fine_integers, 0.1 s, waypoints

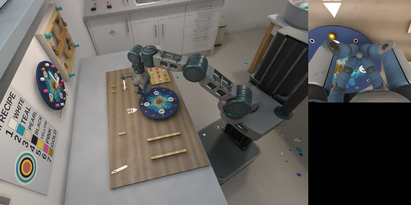R 539 -359 103, -1 0 -100, -89 -46 1, 11, tips 0 -15 158, 15 0 157, 0 15 158, -16 0 157. Base. Camera 786 300 839, -27 -57 -77, -87 50 -6
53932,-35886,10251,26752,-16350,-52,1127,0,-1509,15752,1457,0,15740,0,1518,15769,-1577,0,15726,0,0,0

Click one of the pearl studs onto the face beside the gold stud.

54865,-35260,10441,26716,-16390,-92,0,0,-1188,15636,929,0,15509,0,890,15546,-1057,0,15505,-20,0,-2
